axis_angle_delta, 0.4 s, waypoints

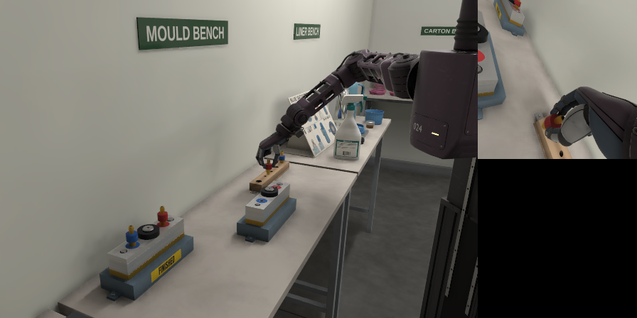R 347 -499 105, 0 -1 -100, 99 -12 0, 19, tips 13 23 104, 20 54 105, 5 54 105, -8 35 47, -18 35 43. Base. Camera 703 755 559, -19 -93 -32, -98 19 0

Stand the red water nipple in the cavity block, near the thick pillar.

position: 0.6 4.2 1.5; rotation: 0.01 0.02 1.00 18.5; gripper: 0.5; thumb: 0.1 1.1 -0.3; index: -0.1 -0.6 -0.1; middle: 0.0 -0.6 -0.2; ring: 0.0 0.0 0.0; little: 0.0 0.0 -0.1
base: 0.0 0.0 0.0
